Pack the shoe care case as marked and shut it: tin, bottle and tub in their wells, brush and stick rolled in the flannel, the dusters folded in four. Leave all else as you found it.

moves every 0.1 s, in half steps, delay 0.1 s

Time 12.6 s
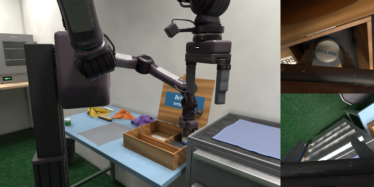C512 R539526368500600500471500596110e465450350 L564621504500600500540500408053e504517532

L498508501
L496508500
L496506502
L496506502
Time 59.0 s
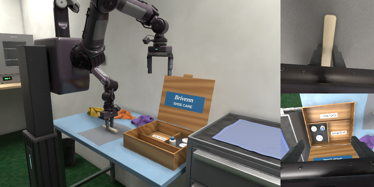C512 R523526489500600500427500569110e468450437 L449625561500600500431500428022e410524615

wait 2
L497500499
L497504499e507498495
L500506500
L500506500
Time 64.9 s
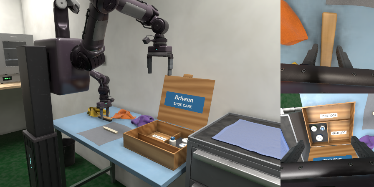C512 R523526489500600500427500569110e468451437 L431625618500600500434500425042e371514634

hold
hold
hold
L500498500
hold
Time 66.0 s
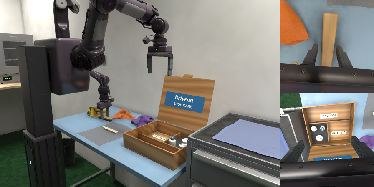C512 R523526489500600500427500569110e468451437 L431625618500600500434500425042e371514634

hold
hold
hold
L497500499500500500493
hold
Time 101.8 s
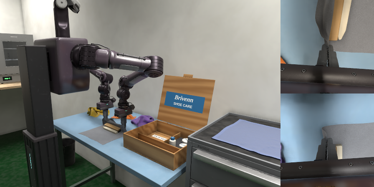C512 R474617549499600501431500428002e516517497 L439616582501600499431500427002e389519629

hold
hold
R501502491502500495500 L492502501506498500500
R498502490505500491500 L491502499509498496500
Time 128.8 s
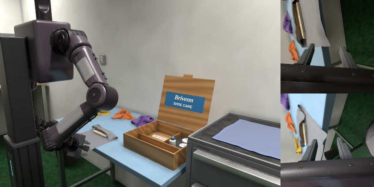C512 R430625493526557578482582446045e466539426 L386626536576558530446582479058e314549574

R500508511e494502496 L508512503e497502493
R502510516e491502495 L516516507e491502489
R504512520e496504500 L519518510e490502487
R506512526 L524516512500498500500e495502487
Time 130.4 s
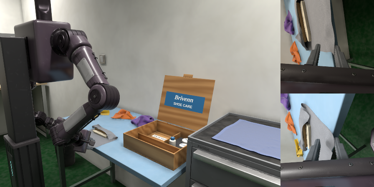C512 R434625505526558577482582445032e467539428 L396625540576558530446582479032e312548575

hold
R497498499500500500468 L500500500500500500468
hold
R500500500
hold
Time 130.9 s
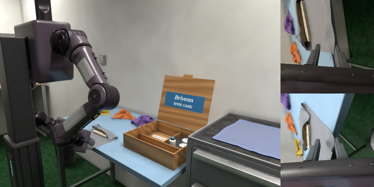C512 R434625505526558577482582445032e467539428 L396625540576558530446582479018e312548575

hold
hold
hold
hold
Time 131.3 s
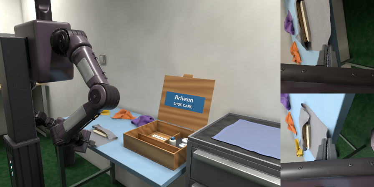C512 R434625506526558577482582445002e467539428 L396625540576558530446582479002e312548575

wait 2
R498492501498502505500 L500492500496496500500
R499482503497506510500 L503482501490492502500
R502476506496512517500 L506476504484488504500
R504472509494514522500 L510472509478486505500
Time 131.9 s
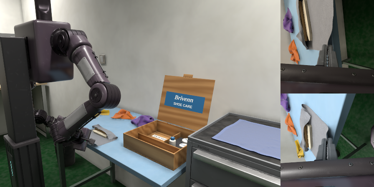C512 R434622506526560576476580445002e468538427 L396622541574560530446580472002e312547575

R510468513493516525500 L513468512474484506500
R513466516493516525500 L517466515474484506500
R515466520491514525500 L518466518475486508500
R518466523486512525500 L522466521475490512500
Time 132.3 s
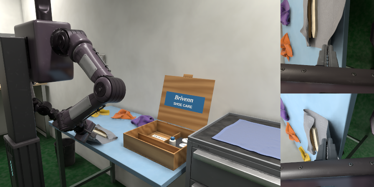C512 R437614510521570568452568444002e475530425 L400614544567570525448568449002e310542581

R524466527483506522500 L526466526476494516500
R527466530482500520500 L529466529479498517500
R528470532483500518500 L529472529481500516500
R527476530483500516500 L529476529482500514500
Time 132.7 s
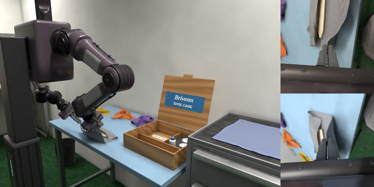C512 R442608516513580559442554439002e481521425 L406608550558580516442554439002e310537588

R524482527484498515500 L526482526486502512500
R521490524486498514500 L522488521486502512500
R519496520487500512500e521490526 L519494520486502512500
R522498521486500512500e524498533 L518498523486500514500
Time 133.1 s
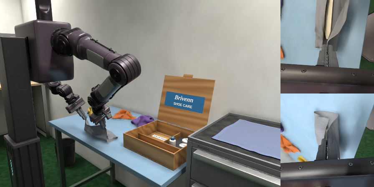C512 R448605522504587550437541434002e487514427 L412604556550586507438541434002e311530596

R523502525484500515500e520508539 L521504524484500515500e544516517
R528506525483500516500 L524506527483500518500e557520518
R529508529481500516500 L528508532482502518500e564522515
R532510532478500520500 L531512535480502521500
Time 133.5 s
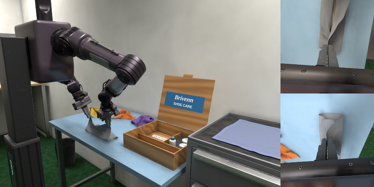C512 R454605528494592540434526430002e491515435 L418605563540592497434526430002e319532599

R532512532476500521500 L531514533477500522500
R531514533477500522500 L528514532475500523500e580506515
R527518530475500523500 L525520529477500524500e580502515
R523524525475500523500 L523524525477500524500e580500511
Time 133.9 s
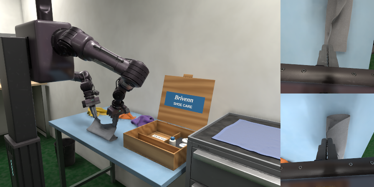C512 R462609536479595523431502427002e495520449 L425608571524595480432502427002e334535602

R519526520478500520500 L519528520479502522500e574494511
R515526516481500516500e501510573 L516528517481500516500e567488512
R511524511484500513500 L511524511484500513500e554488506
R507518506489500511500 L505516507489500511500e545490504
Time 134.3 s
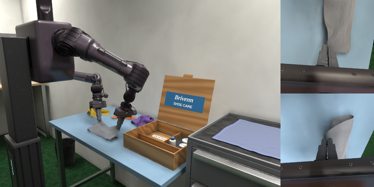C512 R466615541465593507432480429002e495524465 L430615575510593465433480429002e350534605

R501510502494500507500 L502508504494500507500
hold
hold
L497500499
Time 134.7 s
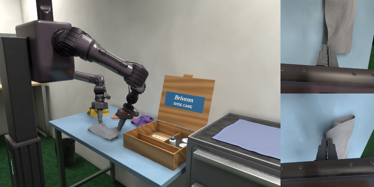C512 R467617542461592504433474430002e495525471 L431616576506592461434474430002e356533605

hold
hold
R500502500496498502500 L500502500497500503500
R501504502491498506500 L501502502494500507500e531490502
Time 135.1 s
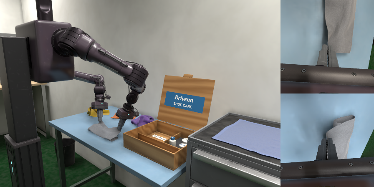C512 R467617542461592503434474430002e495525471 L431617576506592461434474430002e356533605

R503504503488500507500e497496546 L503504503492502512500e545482505
R504506505487500510500e499488556 L506508504491502515500e556480501
R504510505483498511500e493486568 L504510505489502515500e565480495
R504510505483498511500e486488577 L504510505487502516500e571480489
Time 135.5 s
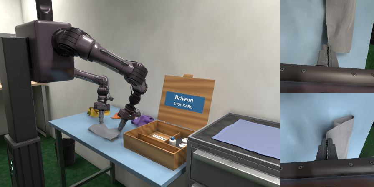C512 R468619543453588492437461433002e494523483 L432619577495588453436461433002e368529606

R504510505483498511500e481490581 L503510503488502518500e577480477
R503510503480498510500e471492587 L502510504488502518500e586482467
R503510501482498509500e458496593 L502512504490502517500e592486456
R503510501482498509500e444500596 L501512502490502517500e601486431
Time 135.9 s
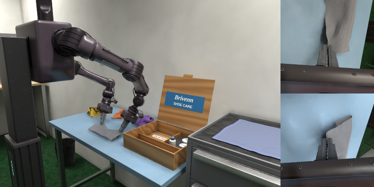C512 R469621544447583481441448438002e491522496 L433621579484583446441448438002e380526602

R495516487482498509500e430510593 L497516493493502514500e593492426
R493516483484498509500e423516581 L497514493496500510500e568492434
R500502500493498503500e416518571 L499502503497502508500e553492444
R506488521499498498500e436510550 L500490511498502505500
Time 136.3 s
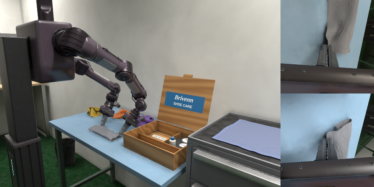C512 R470625543442576470447437444002e477523514 L434625578476577442446439442002e398524589

R502492514497498499500 L498494505496502506500
R499498498494498500500 L493498499496502506500
R498498490496500502500
hold
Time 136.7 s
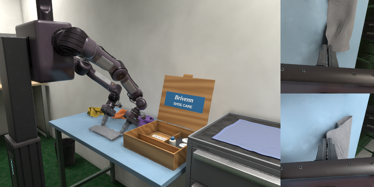C512 R471624546442575468447435445002e469524521 L435624580472575440447436444002e403523582

hold
hold
hold
hold
R493496492 L491496495
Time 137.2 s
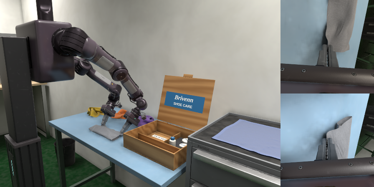C512 R471624545442575468447435445002e469524521 L434624580472575440447436444002e403523582

L491494493
R493496494
hold
hold
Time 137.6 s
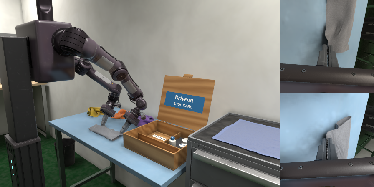C512 R470624545442575468447435445002e469524521 L434624579472575440447436444002e403523583

hold
R496496495500500500512 L495496498500500500512
hold
hold
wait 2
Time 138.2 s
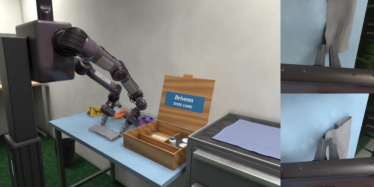C512 R470624545442575468447435445014e469524521 L434624580472575440447436444014e403523583

hold
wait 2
R500488500501500497500e511490500 L503486507503500497500
R505480507503500497503e519482499 L510476515508500493506e494474528
R508478510504498494500e522478495 L504472516510496494500e475464555
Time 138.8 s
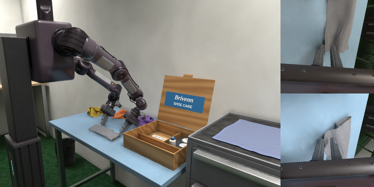C512 R471623546443576468447436444014e472522520 L435622581473576441446437443014e402521586

R506476509506498493500e526476494 L498468512512494493500e458470571
R503474507505498491508e530474488 L496466510514496492513e444474570
R498474505506498489500e549468472 L490464513520492492500
R494472500507498486506e560462456 L486462512524488490506
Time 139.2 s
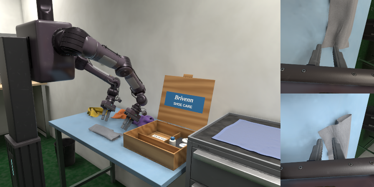C512 R473619549447579470445441441022e477517518 L436617584478582447445445437027e393515599

R492470501509498485500e552460457 L483462516526486489500
R487472499511498485507e542462466 L479466517527486491507
R485474500511498485500 L478470520527486491500
R483478500509498485506 L477474524527484491503
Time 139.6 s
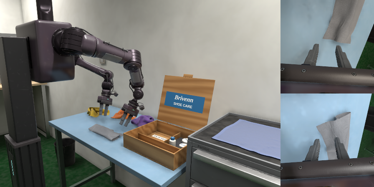C512 R472612550458588476439453436035e492506505 L432608589491594466450466420040e371508614

R480482499509496485500 L477476524519480494500
R481482501509496485507 L475476523513474499503
R480486499509498485500 L475476523510470503500
R478490500511498485509 L473476524510470503503
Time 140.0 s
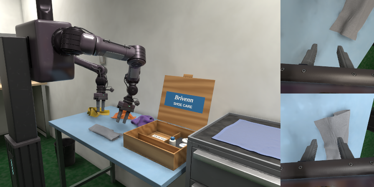C512 R468609550469593482435465432048e496503500 L427603595498598479465480409046e360505618

R474494500511498485500 L474476526510470503500
R471498499508500484512 L472476527508468503500
R462500498508500484500 L470480527508468503500
R455500496509498485510 L469482530510470503505
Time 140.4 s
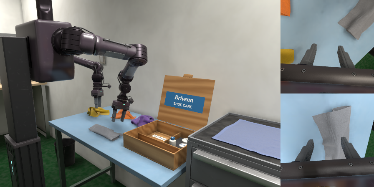C512 R463608551480597488433477430069e497503498 L422598600500599485486485402049e353503619

R452500494510498487500 L468482532510470503500
R450502494508500488508 L468482532510470503503
R450502494506500489500 L466484533510470503500
R449502492506500489506 L465486536508470503500
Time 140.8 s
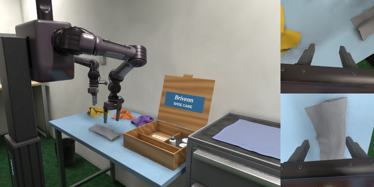C512 R451608550491599495431491428087e495505501 L414594609501600493512493401057e343501619

R454502493506500489500e482506531 L468488532507472501500
R461502494505498491503 L473490528507476501503e478490500
R471500497504498494500 L479494522507482501500e489490500
R481502495503500497500 L486494514505488502500
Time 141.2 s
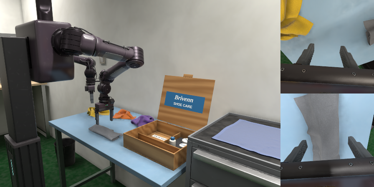C512 R441609549498600500431499427096e492506506 L407592617501600499532498405060e337499619

R491500495 L491498506503492501500
hold
R499498498
hold
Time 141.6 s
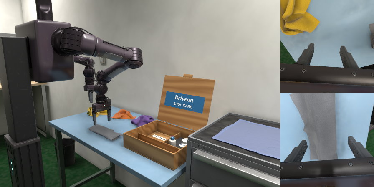C512 R440609549500600501431500428096e491507506 L406592618500600500537500407060e336498619

hold
hold
R501500497
R504502498 L505498496
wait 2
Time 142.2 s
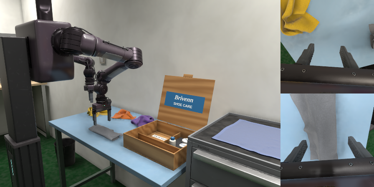C512 R440609549500600501431500428096e491507506 L406592618500600500537500407060e337499619

R501498497
L499498498
R501500497
R500510500
R501522502499500498500
R502536504
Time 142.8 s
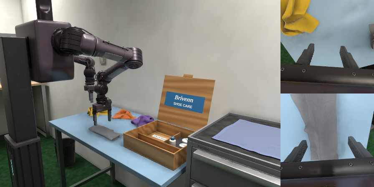C512 R440610549500600501431500428096e491507506 L406592618500600500537500407060e337499619

R502548504
R501554502
R500554500
R498542501
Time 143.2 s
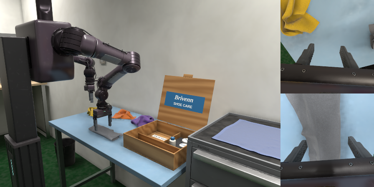C512 R441620551500600500431500427096e488513508 L406592618500600500537500407060e337499619

R499526498
hold
R499502498
hold
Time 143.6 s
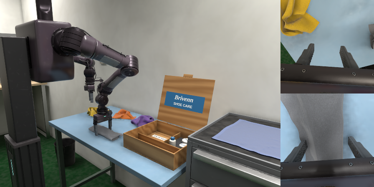C512 R440627551500600500431500427096e486517508 L406592618500600500537500407060e337499619

hold
R501498497500500500494
hold
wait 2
R499498498500500500494
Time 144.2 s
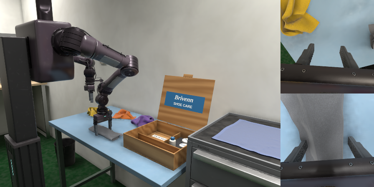C512 R440627551500600500431500427090e486517508 L406592618500600500537500407060e337499619

hold
R499500498500500500494
hold
R500498496502500499494
